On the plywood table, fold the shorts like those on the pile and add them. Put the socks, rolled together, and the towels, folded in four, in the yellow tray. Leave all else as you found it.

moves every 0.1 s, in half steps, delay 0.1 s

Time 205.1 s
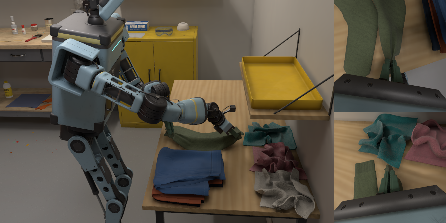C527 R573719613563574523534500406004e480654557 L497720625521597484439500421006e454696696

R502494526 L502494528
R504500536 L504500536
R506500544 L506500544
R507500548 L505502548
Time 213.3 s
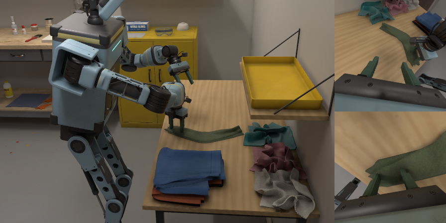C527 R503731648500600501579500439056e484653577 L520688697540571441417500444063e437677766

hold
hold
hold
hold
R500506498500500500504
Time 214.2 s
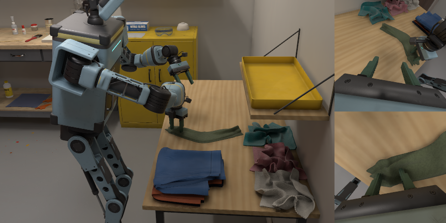C527 R503731648500600501579500439046e484653577 L520688697540571441417500444063e437677766

hold
R500506498498500500493
hold
hold
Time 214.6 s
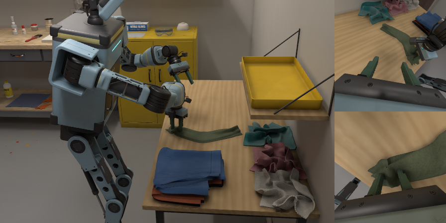C527 R503731648500600500579500439040e484653577 L520688697540571441417500444063e437677766

hold
R500506498500500500490
hold
hold
hold
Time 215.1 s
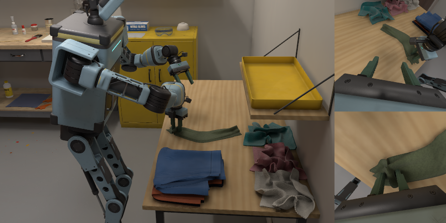C527 R503731648500600501579500439030e484653577 L520688697540571441417500444063e437677766

R500506498498500500492
hold
hold
R500506498500500500500
R500506498500500500490
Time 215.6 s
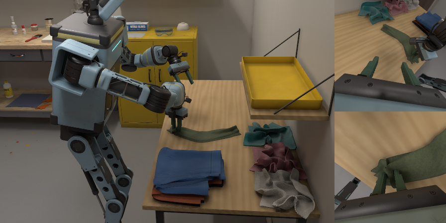C527 R503731648500600500579500439023e484653577 L520688697540571441417500444063e437677766

R500506498500500500490
R500506498500500500493
R500506498500500500493
hold
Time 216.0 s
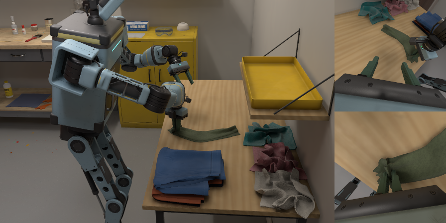C527 R503731648500600501579500439008e484653577 L520688697540571441417500444063e437677766

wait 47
R502496498498498500500
R502484498498496500500
R503472497500496500500
R507462494500496500500
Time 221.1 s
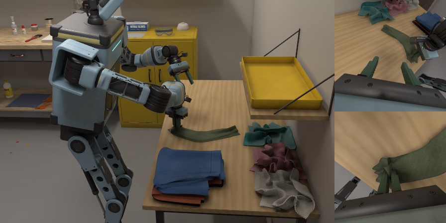C527 R504729648500600500581500441008e485652576 L520688697540571441417500444063e437677766

R507456494500494500500
R509454494500494500500e511468487
R512452491502488498500
R517452486501480496500
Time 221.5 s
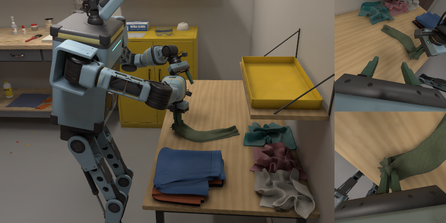C527 R506719647501600500583500444008e487645573 L520688697540571441417500444063e437677766

R523448483501476494500
R528448477501476494500
R535444474501476494500
R537444473501476494500
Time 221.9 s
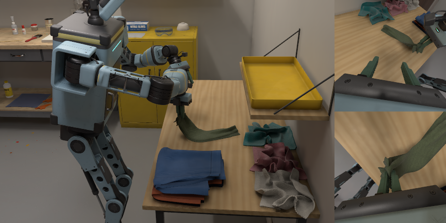C527 R511708642505600502591496460008e488638567 L520688697540570441417500444063e437677766

R540444470501476494500
R540446470501476494500
R539448473501476494500e499462476
R537452473501476494500e499464478
